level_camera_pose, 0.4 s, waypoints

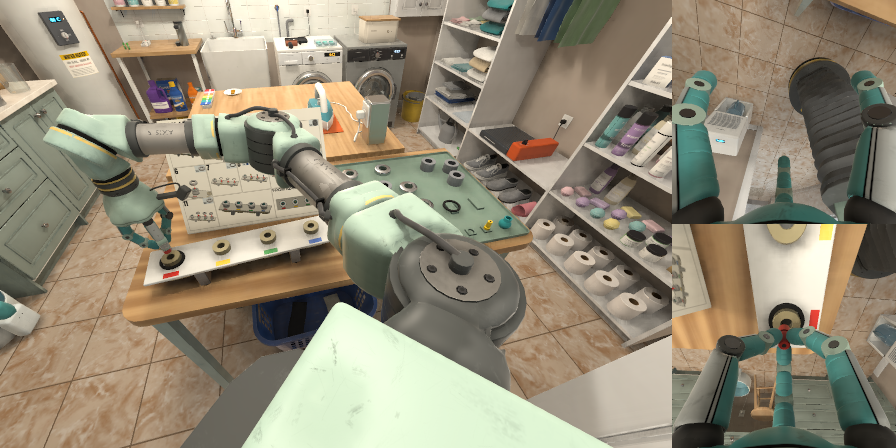R -377 434 374, 1 100 0, -22 0 -98, 7, tips 0 -11 146, 10 6 146, -11 6 146. L -437 293 75, 0 100 0, 51 0 86, 142, tips 0 82 147, 71 -41 147, -71 -41 147. Base. Head -59 45. Camera 554, 0 71 71, 100 0 0
R406608344501600500478500402007t500500500i500500500m500500500 L391573269500600500551500586142t500500500i500500500m500500500 B500500500 E500500

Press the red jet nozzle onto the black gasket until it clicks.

R404609343500600500478500402000t500514492i483490488m517489489
